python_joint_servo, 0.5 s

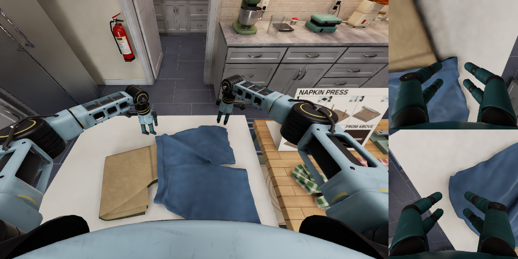R joints 76 17 -90 48 -97 77 51, 603 -161 109, 0 0 -100, -94 34 0, 39, tips 18 -27 131, 19 28 131, -19 27 131, -19 -28 131. L joints 70 41 -85 80 -104 79 42, 534 225 108, 0 0 -100, 100 3 0, 39, tips 19 28 132, 19 -28 131, -19 -28 131, -19 28 131. Torso joints 758. Base. Head 0 54. Camera 128 1 668, 58 0 -81, 0 -100 0
right.servo_j([1.323, 0.301, -1.577, 0.832, -1.697, 1.352, 0.896])
right.gripper.move(0.039)
right.move_thumb(0.018, -0.027, 0.131)
right.move_index(0.019, 0.028, 0.131)
right.move_middle(-0.019, 0.027, 0.131)
right.move_ring(-0.019, -0.028, 0.131)
left.servo_j([1.220, 0.713, -1.477, 1.395, -1.811, 1.386, 0.726])
left.gripper.move(0.039)
left.move_thumb(0.019, 0.028, 0.132)
left.move_index(0.019, -0.028, 0.131)
left.move_middle(-0.019, -0.028, 0.131)
left.move_ring(-0.019, 0.028, 0.131)
torso.move(0.758)
base.move(0.000, 0.000, 0.000)
head.move(0.000, 0.949)

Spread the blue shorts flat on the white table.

right.servo_j([1.322, 0.296, -1.587, 0.822, -1.690, 1.344, 0.892])
right.gripper.move(0.040)
left.servo_j([1.229, 0.707, -1.500, 1.385, -1.801, 1.370, 0.726])
left.gripper.move(0.040)
torso.move(0.738)
head.move(-0.002, 0.948)
